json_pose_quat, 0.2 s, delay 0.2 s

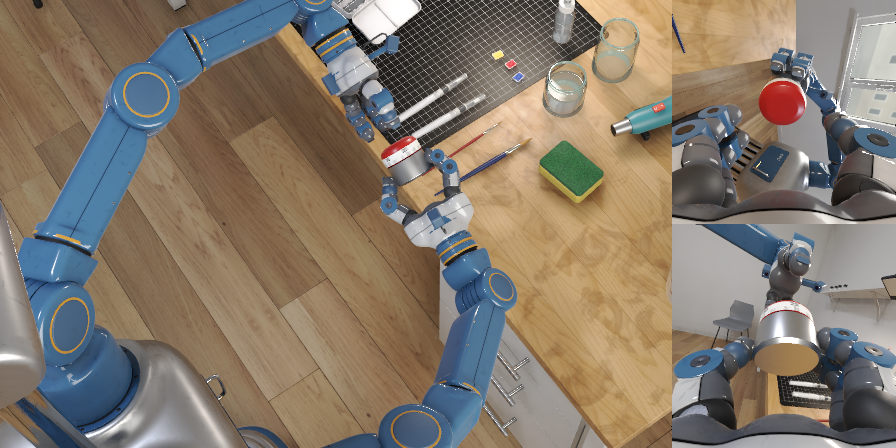R 608 127 944, 8 97 22, 97 -13 22, 53, tips 0 -37 115, 15 38 117, -16 38 117. L 609 213 994, 0 -87 -50, 1 -50 87, 76, tips 0 50 116, 15 -48 118, -15 -48 118. Camera 139 -582 2451, 19 42 -89, 83 -55 -8
{"right": {"position": [0.608, 0.127, 0.944], "rotation": [0.458, -0.409, -0.473, -0.632], "gripper": 0.053, "thumb": [0.000, -0.037, 0.115], "index": [0.015, 0.038, 0.117], "middle": [-0.016, 0.038, 0.117]}, "left": {"position": [0.609, 0.213, 0.994], "rotation": [0.502, 0.865, 0.002, -0.002], "gripper": 0.076, "thumb": [0.000, 0.050, 0.116], "index": [0.015, -0.048, 0.118], "middle": [-0.015, -0.048, 0.118]}}

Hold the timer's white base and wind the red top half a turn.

{"right": {"position": [0.608, 0.126, 0.945], "gripper": 0.038, "thumb": [0.000, -0.025, 0.112], "index": [0.015, 0.028, 0.114], "middle": [-0.015, 0.028, 0.114]}, "left": {"position": [0.609, 0.175, 0.972], "rotation": [0.502, 0.865, 0.002, -0.001], "gripper": 0.066, "thumb": [0.000, 0.044, 0.116], "index": [0.015, -0.041, 0.118], "middle": [-0.015, -0.041, 0.118]}}
